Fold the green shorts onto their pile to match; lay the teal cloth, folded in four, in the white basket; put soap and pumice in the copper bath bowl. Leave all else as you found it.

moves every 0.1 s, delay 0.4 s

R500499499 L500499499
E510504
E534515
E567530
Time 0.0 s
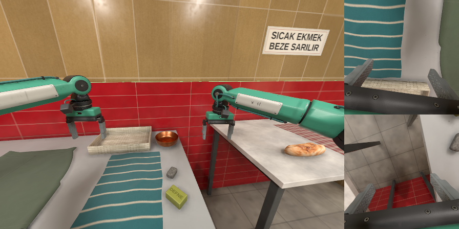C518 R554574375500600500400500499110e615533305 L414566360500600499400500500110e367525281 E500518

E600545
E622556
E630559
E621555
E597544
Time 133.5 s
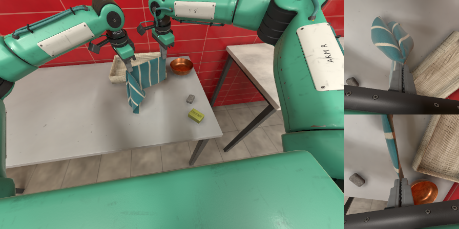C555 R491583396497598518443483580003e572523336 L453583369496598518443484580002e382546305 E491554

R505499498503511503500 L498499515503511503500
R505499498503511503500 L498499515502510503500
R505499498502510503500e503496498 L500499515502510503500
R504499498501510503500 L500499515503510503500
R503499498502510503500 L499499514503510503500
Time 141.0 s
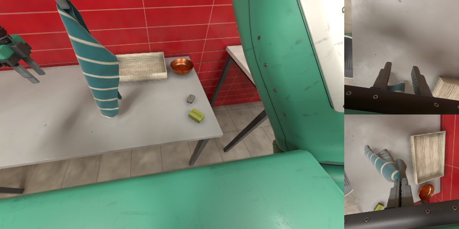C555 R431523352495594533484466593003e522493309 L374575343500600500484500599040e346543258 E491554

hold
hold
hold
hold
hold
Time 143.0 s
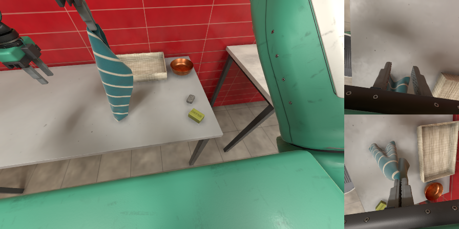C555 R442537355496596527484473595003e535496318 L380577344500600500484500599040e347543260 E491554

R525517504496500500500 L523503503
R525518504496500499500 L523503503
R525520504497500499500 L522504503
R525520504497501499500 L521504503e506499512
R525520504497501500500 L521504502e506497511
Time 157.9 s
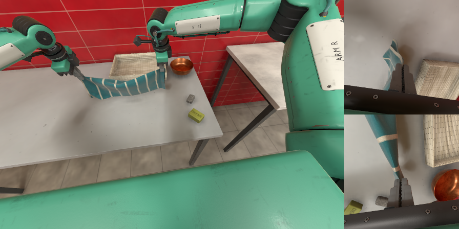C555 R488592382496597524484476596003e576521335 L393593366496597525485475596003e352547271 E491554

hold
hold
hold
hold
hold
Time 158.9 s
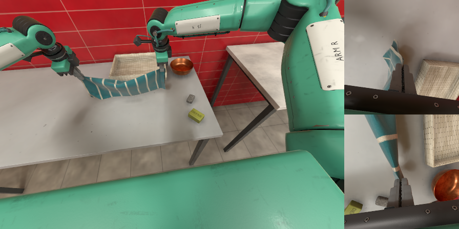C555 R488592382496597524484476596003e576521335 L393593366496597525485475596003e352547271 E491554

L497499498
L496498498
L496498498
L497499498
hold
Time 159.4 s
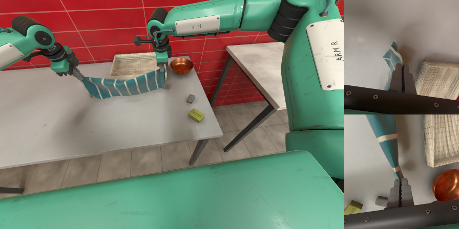C555 R488592382496597524484476596003e576521335 L393593366496597525485475596003e351547271 E491554

L500499499
hold
hold
L499498499
L497497498
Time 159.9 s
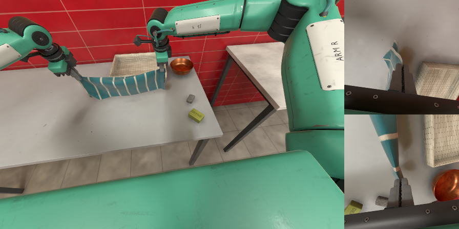C555 R488592382496597524484476596003e577521335 L391593366496597525485475596003e351548270 E491554

L497497498
L498497498
L499498499
hold
hold
hold
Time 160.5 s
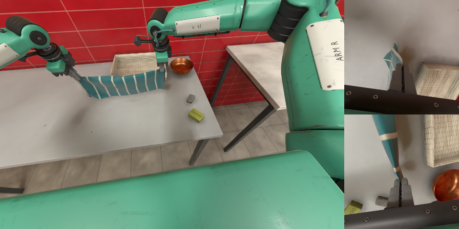C555 R488592382496597524484476596003e577521335 L389592366496597525485475596003e350548269 E491554

hold
hold
L502498499
hold
hold
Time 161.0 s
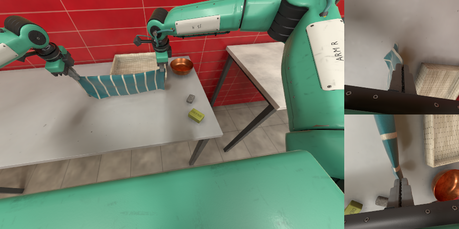C555 R488592382496597524484476596003e577521335 L389592366496597525485475596003e350548269 E491554

hold
R501500499 L501506499
R501502499 L500513499
R501503499 L500516498e500504501
R501503499 L500516498500500500500e500502500
R502503498501500500500 L500517498
R502504497 L500515498
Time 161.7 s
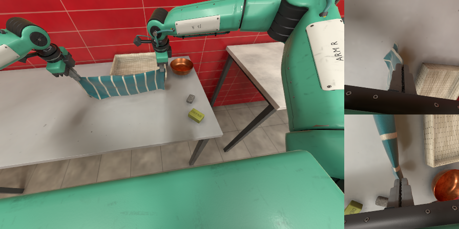C555 R488592382496597524484476596003e576521335 L389594366496597525485475596003e350548269 E491554

R501502496 L501511497500499500500
R502503493 L502509493
R503503488 L503507488500500500500
R504502483 L503505484
R505501480 L504504481
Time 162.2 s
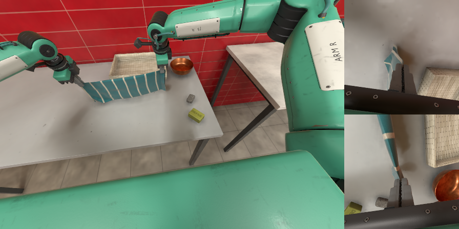C555 R489594382496597525484475596003e577522335 L388603365496597524484475596003e350550268 E491554

R505501480 L504502479
R504501480e503496499 L504501480
R504501482e503495499 L504500483
R503500489 L503500489
hold
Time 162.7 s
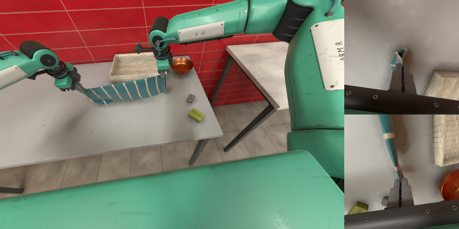C555 R490596374496597525484475595003e579521334 L390607358496597524484475596003e348552264 E491554

hold
hold
hold
hold
hold
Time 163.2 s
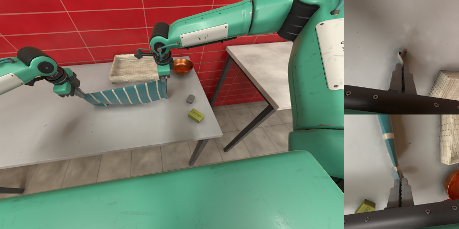C555 R491597369496597525484475596003e581520334 L391608352496597524484475596003e345553259 E491554

hold
hold
hold
hold
hold
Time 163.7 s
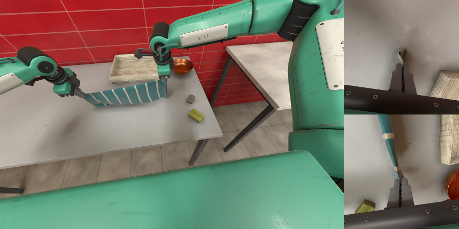C555 R491597369496597525484475596003e581520334 L391608352496597524484475596003e346552259 E491554

hold
hold
hold
hold
hold
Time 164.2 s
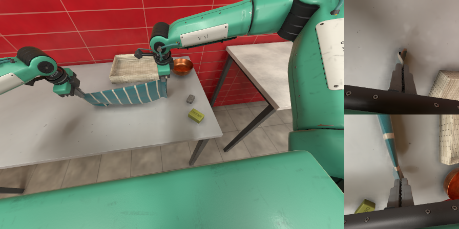C555 R491597369496597525484475596003e581520334 L391608352496597524484475596003e346552259 E491554

hold
hold
hold
hold
hold
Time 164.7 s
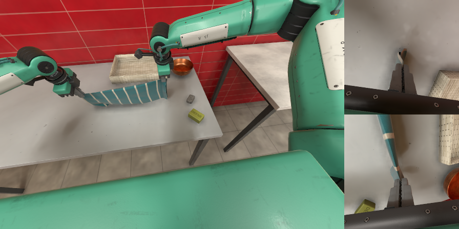C555 R491597369496597525484475596003e581520334 L391608352496597524484475596003e346552259 E491554

R501496503499500500500 L501492503499500500500
R500494508498500500500 L501485508498500500500
R499492512497500500500 L501479513497500500500
R499491514496500500500 L501477514496500500500
R499490515496500500500 L500475515496500499500
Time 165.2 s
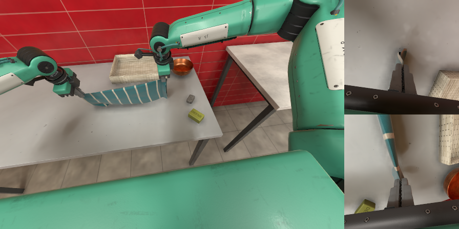C555 R491597369496597524484475596003e581520334 L391608352496597524484476596003e346552259 E491554

R499491514497500499500 L500475514497500499500
R499492512497500499500 L501478512497500500500
R499493509 L501482510
R500495505499500500500 L501489506499500500500
hold
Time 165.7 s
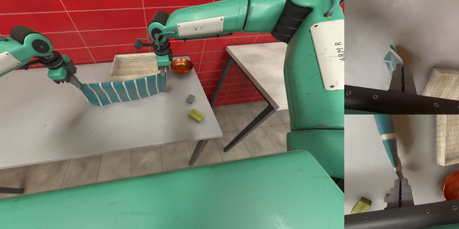C555 R490593376497598518484482597003e579521335 L390597360497598518484482597003e349549266 E491554

hold
R501499499
L501495500
L502466508e508486511
L502436516e516473521
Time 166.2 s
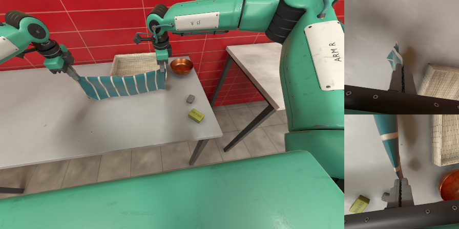C555 R489591380498599515484485598003e576522335 L390591363497599515484485597003e352547272 E491554

L503445513
L503482502
L502537479
L503574460e478531469
L500546484e492518490
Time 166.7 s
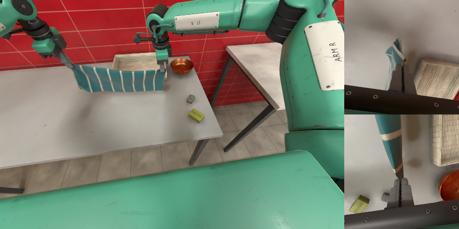C555 R489591380498599515484485598003e576522335 L390574368498599515484485597003e355541275 E491554

L496492523e512496521
L499484524
L503508498
L501515486
L499505491
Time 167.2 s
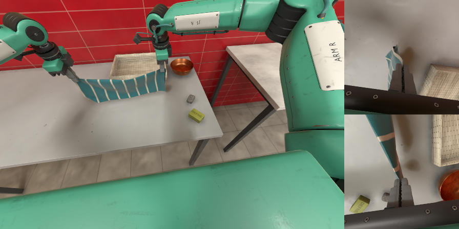C555 R489591380498599515484485597003e577522336 L391590362498599515484484597003e351546270 E491554

hold
hold
hold
R501499499
hold
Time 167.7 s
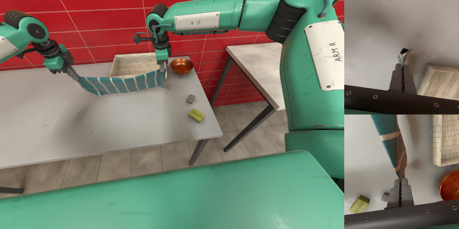C555 R489591380498599515484485597003e576522336 L390591363498599515484484597003e352546272 E491554

hold
hold
hold
hold
hold
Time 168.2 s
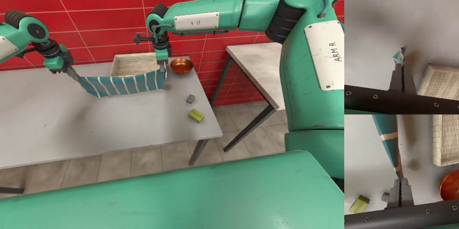C555 R489591380498599515484485598003e576522335 L390591363497599515484485597003e352546272 E491554

hold
hold
hold
hold
hold
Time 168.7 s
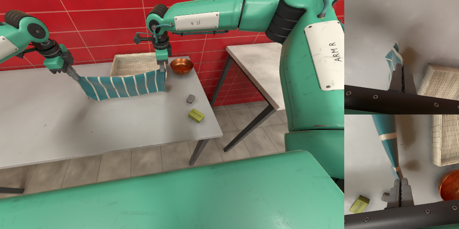C555 R489591380498599515484485597003e576522335 L390591363497599515484485597003e352546272 E491554

hold
hold
hold
hold
hold
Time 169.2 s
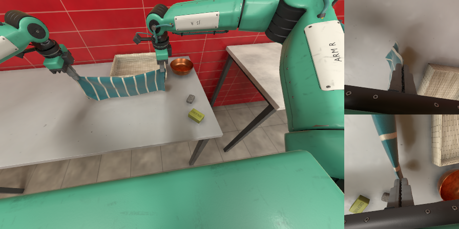C555 R489591380498599515484485598003e576522335 L390591363497599515484485597003e352546272 E491554

hold
hold
hold
hold
hold
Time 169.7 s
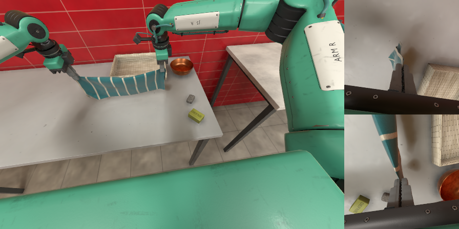C555 R489591380498599515484485598003e576522335 L390591363497599515484485597003e352546272 E491554

hold
hold
hold
hold
hold
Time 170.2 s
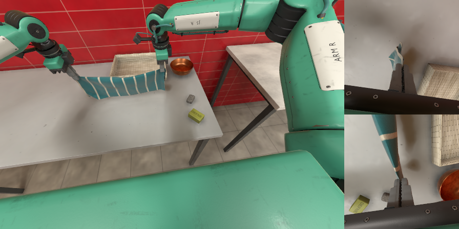C555 R489591380498599515484485598003e576522335 L390591363497599515484485597003e352546272 E491554

hold
hold
hold
hold
hold
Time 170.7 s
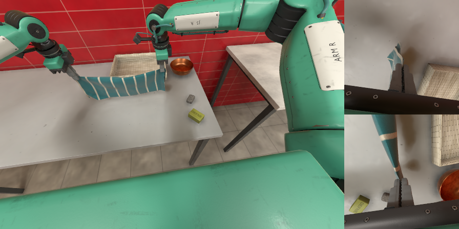C555 R489591380498599515484485598003e576522335 L390591363497599515484485597003e352546272 E491554

hold
hold
hold
hold
R500501507 L499501507
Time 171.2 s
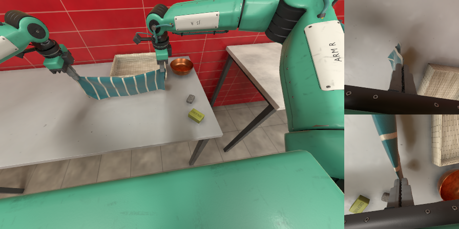C555 R489591380498599515484485597003e576522335 L390591363497599515484485597003e352546272 E491554

R498502516501500500500 L497502516501500500500
R497504524502500501500 L495504523
R497505527 L494505526502500501500
R497504528502500501500 L494504527503500501500
R496503527503500500500 L494503527e513500519
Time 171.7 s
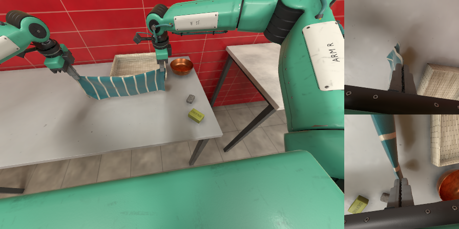C555 R489591382498599515484485597003e575522336 L390591366498599515484485597003e352546273 E491554

R497503524 L494503523502500501500e513499519
R498503519502500500500 L496502519502500501500
R500501510 L499500510
hold
R501498499 L501498499
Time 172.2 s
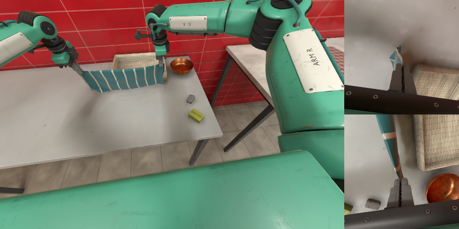C555 R486594396497598518484482597003e568527338 L386594380497598518484482597003e358547281 E491554

hold
R501500499 L501500499
R502504498501500500500 L501504497501500500500
R502509495502500501500 L501508495502500500500
R502512494503500501500 L502511494503500500500
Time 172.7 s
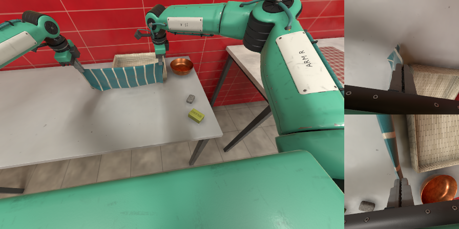C555 R485595401497598519484480597003e565529338 L385595384497598519484481597003e360547284 E491554

R502512493503500501500e504502500 L502511493503500501500
R502511492503500501500e503500500 L502510492503500501500
R503509491 L502509491503500500500
R504507489502500500500 L502508489503500500500
R504507487503500500500 L503506487503500501500
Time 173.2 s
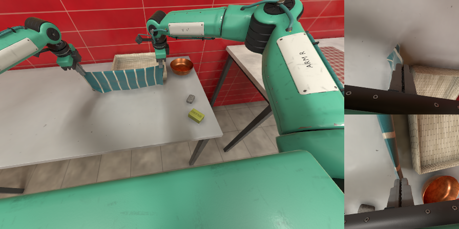C555 R486599399496597522484477596003e567530338 L385599382497597522484478596003e358549282 E491554

R504506483503500501500 L503505484
R504505481503500501500 L504505481502500500500
R505504479503500500500 L504504479503500500500
R505504477503500500500 L505504477503500501500e491501483
R505504476503500501500 L505504476503500501500e491500482
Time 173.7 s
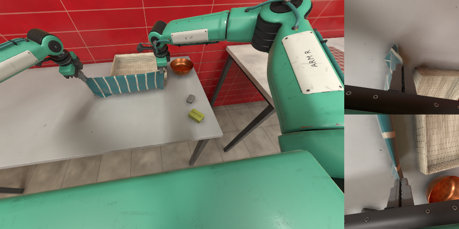C555 R487604394496596527484473595003e571529338 L386604377496596527484472595003e354552276 E491554

R505505476503500501500 L505504476503500501500
R505506476503500500500 L504505476503500501500
R504506478503500500500 L504506478504500500500
R504506480504500501500 L504506480504500500500
R504506481504500501500 L504506481504500501500
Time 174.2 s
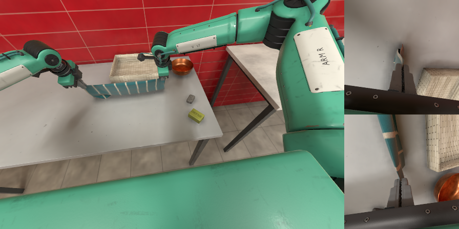C555 R489607382494594533484467593003e576526337 L388607366495594532484467593003e349553266 E491554

R505507481504500501500 L504506482504500501500
R504507482504500501500e500497499 L504506483504500501500
R504506484504500500500 L504506484504500501500
R503505485503500500500 L503505485504500501500
R503505486503500501500 L503505486503500501500
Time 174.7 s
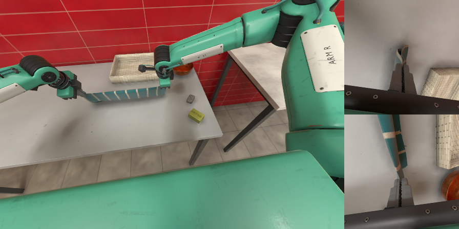C555 R490611372493592539485461591003e579525336 L390611355494592539485460591003e344555256 E491554

R503505487503500501500 L503505487503500500500
R503505488503500501500 L503504488503500500500
R503504489503500500500 L502504488502500501500
R502502492 L503502492501500501500
L501500497501500500500
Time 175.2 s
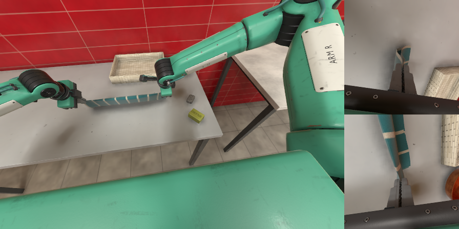C555 R492614364492589545485455588003e580524335 L391614347492589545485454588003e342557248 E491554

hold
hold
hold
hold
R503503495502500501500 L502502495502500501500
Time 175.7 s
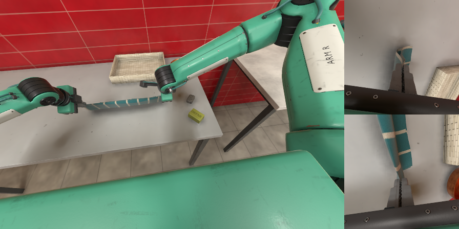C555 R492616360492588547485452586003e579524336 L392616344492588548486452586003e341557243 E491554

R503507490504500501500 L503506490503500501500
R503509487505501501500 L503508487504500501500
R503510486505501501500 L503509486505500501500
R504511485505500501500e495507503 L503511485506500501500
R505512483506500501500e492508503 L504513483506500501500
R505514482507500501500e489511504 L504514482506500502500
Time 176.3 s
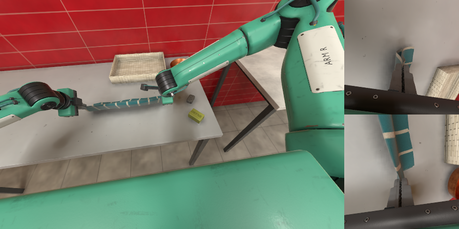C555 R492618358491586550486449585003e579525336 L392618341492586550486449585003e341558241 E491554

R504515482507500501500 L504514482506500502500
R504514482506500501500 L504513482507500502500
R504514483506501501500 L504513483507500501500
R503512484506501501500 L504512484506500501500
R503511486505500501500 L503511486505500501500
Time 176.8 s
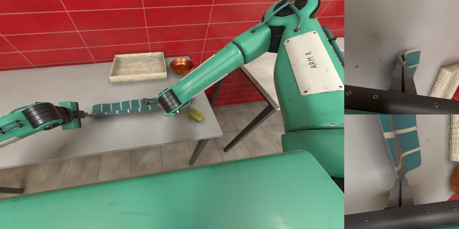C555 R494625350490580560487440579003e576529338 L394625333490580559487440579003e340560233 E491554

R504511488505500501500 L502510487504500501500
R503509490504500501500 L503508489504500501500
R502505493 L502504494
R501501497501500500500
R501499499
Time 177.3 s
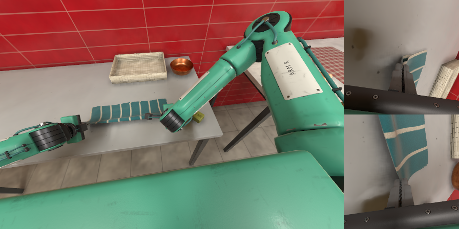C555 R496632342489573567489432572003e570538340 L395632325488573567488432572003e339561226 E491554

L501499499
R501499499500500500516 L501499498500500500516
R502497496 L501497495
R502494493 L501495492
R502491490499500499500e497492499 L502492489499500500500
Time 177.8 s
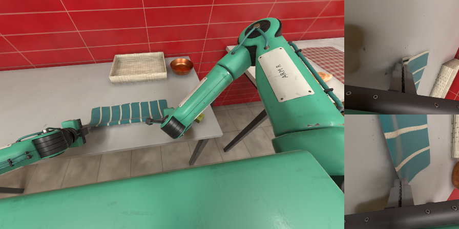C555 R496634339488571569489430570003e568542341 L395634323488571569488430570003e339562225 E491554

R503490488e499490500 L503491488
R503490487498500500500e500492499 L503490488498500499500
R503491488498500500500 L503490488
R502491489 L503490490498500500500
R502492491499500500500 L502492491
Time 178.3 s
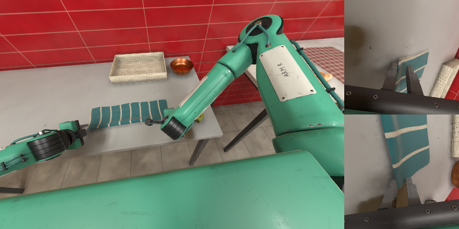C555 R496631337489572569488430571019e567540341 L396632319488572569488430571019e339560222 E491554

L502495495
hold
hold
hold
R499490502497502501540 L502492503497498498540
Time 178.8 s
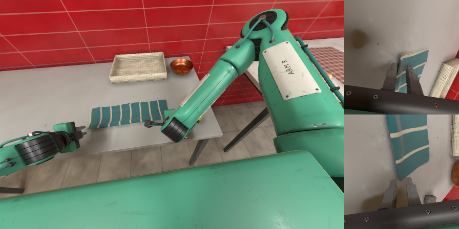C555 R497627331489574567488432573019e567537341 L396628314489574567488432573019e340558217 E491554

R496481505493505502540 L504485506495495495540
R495477508492506503540 L506481509494493494540
R495478508492506503528 L506482508494493494528
R494478509491507503500 L506482509494493494500
R493478508491507503500e511486495 L507482508494492494500
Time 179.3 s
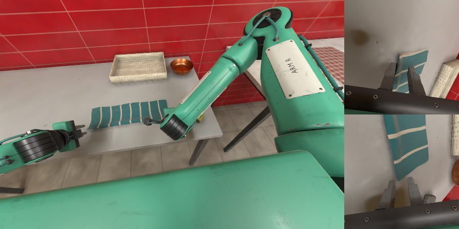C555 R497625332490576565490434575035e568536340 L397626315489576564485435574035e340558217 E491554

R493479509491507503500 L509483508493492493500e500497525
R491480510490507503500 L510485508492492493500
R490484511490508504500 L511487507492491493500
R489488511490509504500 L512491506492490492500
R488494513490510503500 L513495506494489493500
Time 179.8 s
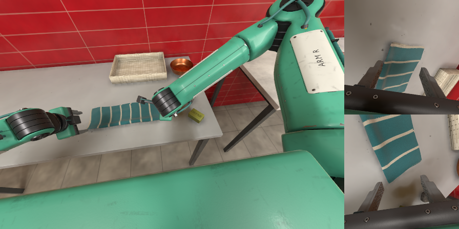C555 R493613337493585553503448585074e576528338 L400617320490584553467447578074e339558226 E491554

R487498515490512503500 L514498505495488494500
R485501518491514502500 L516500505496486494500
R483501521491515502500 L518500505497485494500
R481501522491516502500 L520500505498485494500
R480501523491516502500 L522501504498485494500
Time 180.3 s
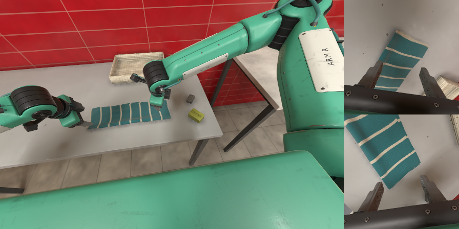C555 R486607343495593537521465591074e578527337 L406612324493591540447463576074e340557239 E491554

R478501522491516502500 L523501504497485494500
R478501521491516502500 L523501505497485494500
R478501517491516502500 L523501505497484494500
R478501513492516502500 L523502504497484494500e511501527
R479502508492516502500 L522502503497485494500
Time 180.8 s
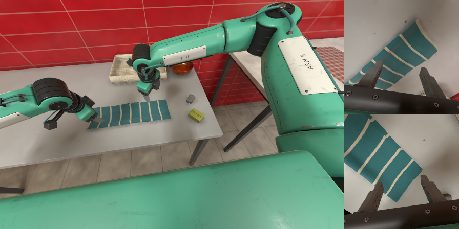C555 R476608355500598520548482586074e569533339 L416613326494594533424474560074e343558253 E491554

R479502503492516502500 L521502503498486494500
R481503498493516500500 L519502504499486495500
R482505495494515498500 L517503504499486496500
R483507495495514498500 L516505504500487497500
R483509495495514498500 L516506503500488497500
